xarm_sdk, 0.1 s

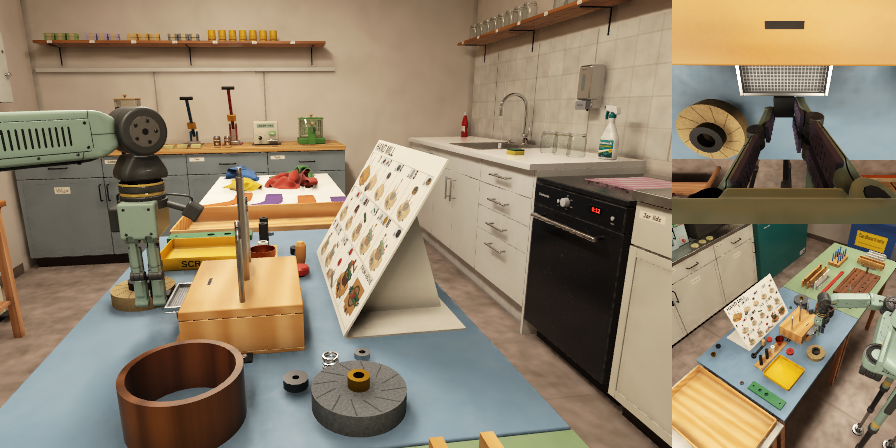R 578 -194 63, -1 0 -100, -14 -99 0, 23. Base. Camera 683 -918 337, 25 94 -25, 97 -26 -1
arm.set_servo_cartesian([578.4, -194.2, 63.2, -179.8, 0.3, -7.8])
arm.set_gripper_position(162)
base.move(0.0, 0.0, 0.0)

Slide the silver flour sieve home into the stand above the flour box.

arm.set_servo_cartesian([601.3, -197.5, 63.4, -179.9, -0.2, -7.8])
arm.set_gripper_position(7)
